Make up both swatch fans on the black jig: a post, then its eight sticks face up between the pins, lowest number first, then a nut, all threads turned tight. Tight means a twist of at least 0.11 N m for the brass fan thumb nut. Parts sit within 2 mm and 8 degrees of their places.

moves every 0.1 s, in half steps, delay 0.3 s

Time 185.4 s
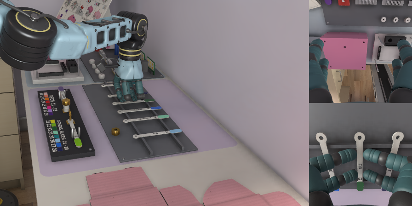C525 R491605469500600500463500593008t519488609i519512609m481512609r481488609e446546408 L438547573500600500539500408111t519566631i519434631m481434631r481566631e364503592

Rm500495500
Rt500501500i500500501m500499500r500500501
Rt500501500i500498499m500498499r500502499
Rt500503498i500496497m500496497r500505497
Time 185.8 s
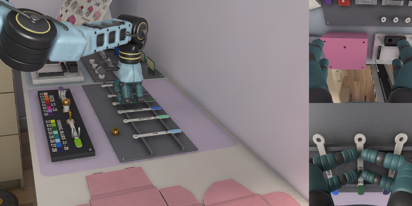C525 R492607469500600500463500593000t519492609i519508609m481508609r481492609e445546408 L437547573500600500539500408111t519566631i519434631m481434631r481566631e364503592

hold
Ri500495497
R500500497500502500500
R495488493500506500500
R490474484500516500500
R473458463501538498500
R453448440501566498500
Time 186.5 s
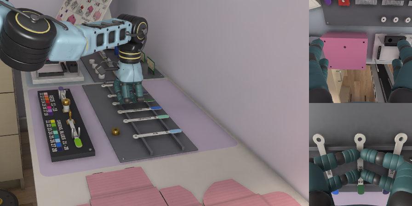C525 R491606469500600500464500593000t519492609i519508609m481508609r481492609e445546408 L438548573500600500539500408111t519566631i519434631m481434631r481566631e364503592

R433456411500596500500e465488396
R416470390500620500500
R406484374500636503500
R400494368500644503500
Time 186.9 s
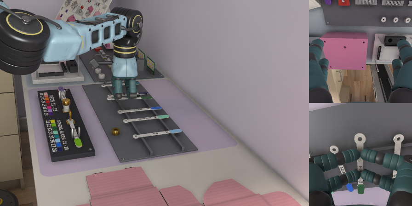C525 R485599459501600501499499600000t519492609i519508609m481508609r481492609e443545397 L437547573500600500539500408111t519566631i519434631m481434631r481566631e364503592

R404498373500640503500
R411500384499630502500
R425502408499604502500
R445504431500578503500
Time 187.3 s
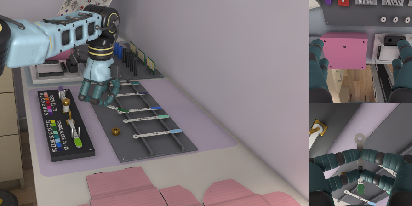C525 R472598442501600501561499579000t519492609i519508609m481508609r481492609e432540376 L438547572499600500539500408111t519566631i519434631m481434631r481566631e364503592

R464504459500548503500
hold
hold
hold
